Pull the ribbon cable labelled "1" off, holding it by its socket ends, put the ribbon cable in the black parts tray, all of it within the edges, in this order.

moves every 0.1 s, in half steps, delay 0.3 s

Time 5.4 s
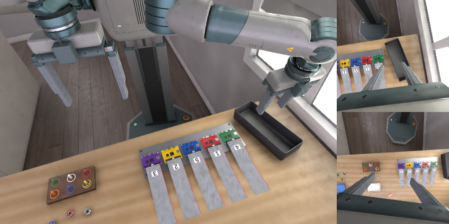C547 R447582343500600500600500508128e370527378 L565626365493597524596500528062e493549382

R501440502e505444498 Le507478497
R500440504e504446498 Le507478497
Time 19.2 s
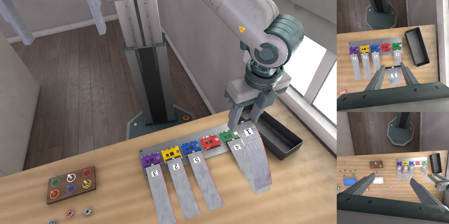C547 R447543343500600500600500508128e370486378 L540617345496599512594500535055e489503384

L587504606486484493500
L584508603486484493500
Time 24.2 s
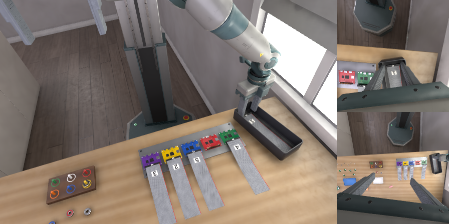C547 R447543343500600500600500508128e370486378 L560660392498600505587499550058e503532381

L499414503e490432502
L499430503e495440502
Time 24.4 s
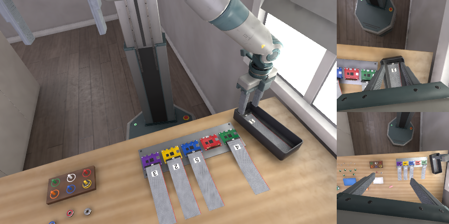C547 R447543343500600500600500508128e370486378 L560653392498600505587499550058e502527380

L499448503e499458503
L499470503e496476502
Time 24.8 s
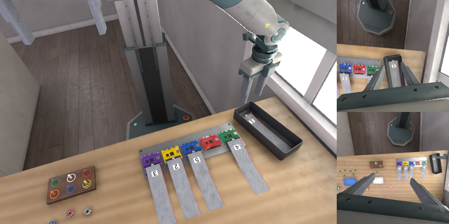C547 R447542343500600500600500508128e370486378 L560639392498600504587499550058e500515381

L501498502
hold
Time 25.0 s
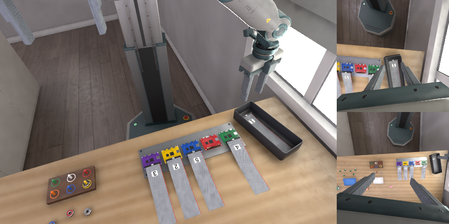C547 R447543343500600500600500508128e370486378 L560637392498600505587499550058e499512381

hold
hold
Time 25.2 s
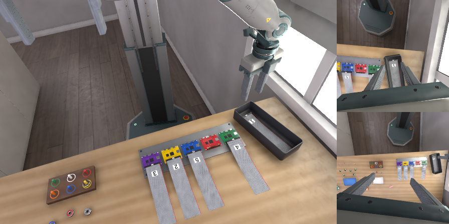C547 R447543343500600500600500508128e370486378 L560637392498600505587499550058e499512381

hold
hold
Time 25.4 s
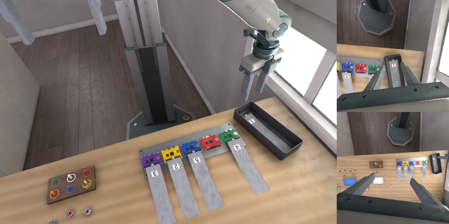C547 R447543343500600500600500508128e370486378 L560637392498600505587499550058e499512381

hold
hold
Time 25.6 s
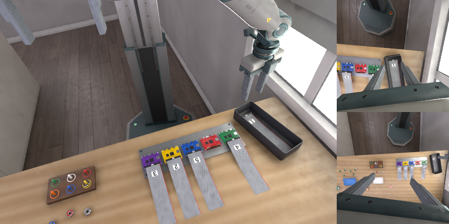C547 R447542343500600500600500508128e370486378 L560637392498600505587499550058e499512381

hold
hold
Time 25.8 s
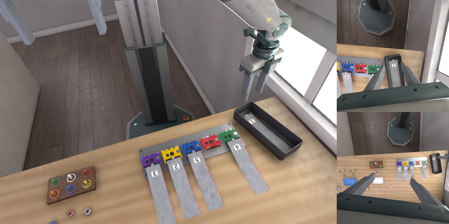C547 R447542343500600500600500508128e370486378 L560637392498600505587499550058e499512381

done
